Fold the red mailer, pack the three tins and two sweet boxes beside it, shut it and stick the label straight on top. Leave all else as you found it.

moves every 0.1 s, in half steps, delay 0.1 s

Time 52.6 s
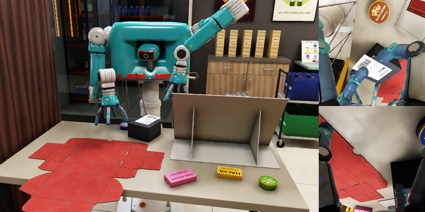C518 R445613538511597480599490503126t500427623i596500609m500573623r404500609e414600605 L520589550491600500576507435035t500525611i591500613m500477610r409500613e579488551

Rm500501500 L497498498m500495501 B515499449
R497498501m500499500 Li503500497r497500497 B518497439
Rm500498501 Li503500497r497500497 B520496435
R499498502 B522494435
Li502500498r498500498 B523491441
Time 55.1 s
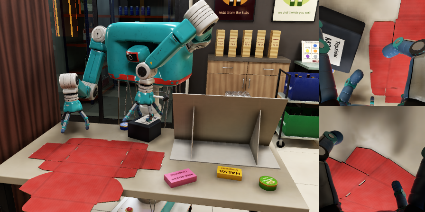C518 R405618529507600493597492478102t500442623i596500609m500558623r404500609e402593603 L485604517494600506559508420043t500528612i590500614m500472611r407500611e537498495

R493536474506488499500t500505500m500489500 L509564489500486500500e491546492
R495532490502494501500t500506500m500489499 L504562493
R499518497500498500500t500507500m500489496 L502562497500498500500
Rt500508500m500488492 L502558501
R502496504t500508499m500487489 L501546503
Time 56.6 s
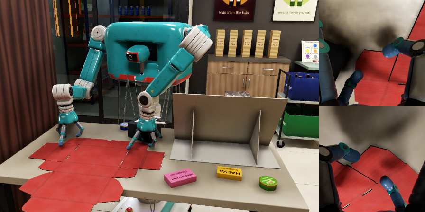C518 R402629523509600499599491485043t500471612i597500608m500527611r405500610e399589595 L487631514494600507566509426043t500528612i590500614m500472611r407500611e533521493

R509520496t500499500i500500501m500501500r499500499 L487514502
R517502499t500500499 L482502503500498500500i504500496r498500499
R515498507500504500500t500499500 L488500497500492500500i505500496r496500497
R509500515500508500500i501500499r498500498 L492500490500488500500r496500496
R511500524500514500500 L494500480r498500498
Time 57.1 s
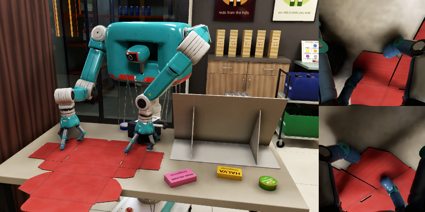C518 R404631523508600498598492482044t500470611i595500610m500527611r405500610e401590596 L484633513495600506570508429043t500528611i593500611m500472611r404500609e531523493

R518498532501518498500 L495500474499498502500i503500497e500500500
R522498540501524498500 L494500468501502503500r498500498e503498499
R525500544500528500500t500503500 L490500463501506503500
R529500544500532500500t500504500 L488500459502510501500
R535500545500534500500e546522543 L484500457500512500500i502500498
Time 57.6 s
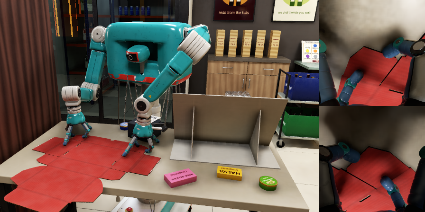C518 R410631534507600496591492459045t500470612i595500610m500528611r405500610e407596607 L483633504495600506568508428043t500528611i593500611m500472611r405500610e532523493

R536500544500534500500t500504499 L480500457499512502500
R537500539501534498500 L474498458501512503500i502500498
R535498534501532498500t500504499 L472500461502510501500t500499501
R534498528500528500500r499500499 L472500466i502500498
R530500521500524500500r498500498 L475500473i502500498e485514505
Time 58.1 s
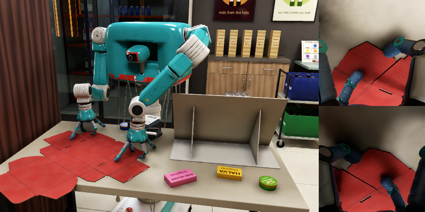C518 R417631543506600495576492436043t500472611i595500610m500528611r405500610e417599615 L478633493495600506562508422044t500529611i592500612m500472611r405500610e531526493

R524500515498520499500 L478500479501496503500t500498501i504500496
R517498511498512499500 L481500486501490503500
R506498509500506500500 L490498489502490501500
R493494515 L504496486502494501500t500498500
R487492518 L512494484t500498500
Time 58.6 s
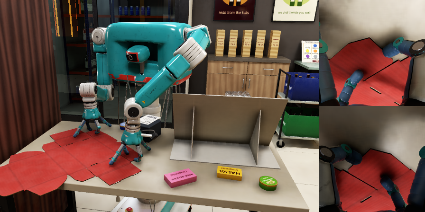C518 R421631548506600494568491427040t500474611i595500610m500528611r405500610e422601620 L474633487494600507567509426042t500528612i592500612m500472611r405500609e529529494

Rt500499500 L511494490
R498496503t500498501 Lt500501500
Rt500497501 Lt500501499
hold
R498492499t500499500 L497488501
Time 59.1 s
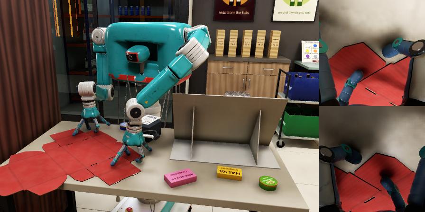C518 R419631549506600494568491427043t500472611i595500610m500528611r405500610e422601621 L475632486494600507567509426042t500528611i592500612m500472611r405500609e531529494

R493476493 L491468504502500501500
R478470479 L470460507504500505500
R455480458 L430472513511500509500e469508509
R432490439 L399488519517500515500e446536518
R415496424498502499500 L379496524520500517500
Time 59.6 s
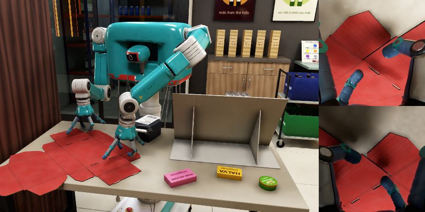C518 R410626540506600494568492427043t500472611i595500610m500528611r405500610e415598611 L461626489487598514566519428042t500528611i592500612m500472611r405500609e525530495

R414498418 L382498523518500516500
R416498419498500499500 L400500520514500516500
R421496427 L427504516510500514500
R435498441498500499500e464464445 L456512510507500507500
R452502456e477472457 L478518505504500505500
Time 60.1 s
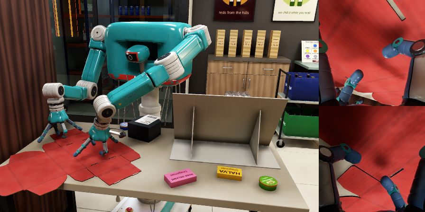C518 R388626519507599493567490427043t500472611i595500610m500528611r405500610e401588592 L437628494476593527563536431042t500528611i592500612m500472611r405500609e508544506

R469506474 L492522502
R482504487 L499522502
R494502494 L500516504
Lt500503502
Lt500503503
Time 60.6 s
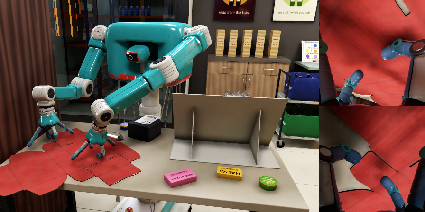C518 R384627515507599493567490427043t500472611i595500610m500528611r405500610e399585588 L436630493476593526563536431040t500526609i592500612m500472611r405500609e506547509

Lt500504503
Lt500504504
Lt500505504
R498500496
R498502496 Lt500505503
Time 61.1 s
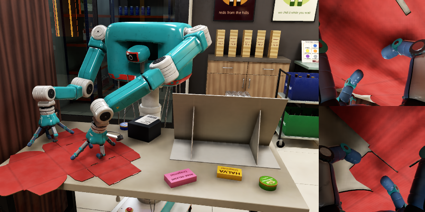C518 R384628515507599493567490427043t500472611i595500610m500528611r405500610e399585588 L435630493476594526564535431041t500527611i592500612m500472611r404500609e505547509

Lt500505503
hold
Lt500505503
Lt500506503
R499504497 Lr499500499
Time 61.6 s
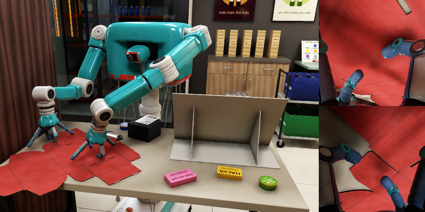C518 R383628514507599492567490427043t500472611i595500610m500528611r405500610e399585588 L435630493476594526564535431041t500527611i592500612m500472611r404500609e505547509

R499510497
R500514496 L501514503t500506503
R502516497
R503512495
R504506493 Lt500506503
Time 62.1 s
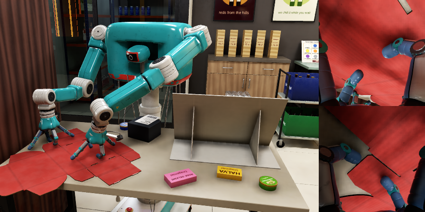C518 R384631514507599492567490427043t500472611i595500610m500528611r405500610e399585587 L435630493476594526564535431042t500528611i592500612m500472611r405500609e505547509

R505502492
R505500492
R504496493494500494500
R501490494486500489500
R499486497483500485500 Lt500505502
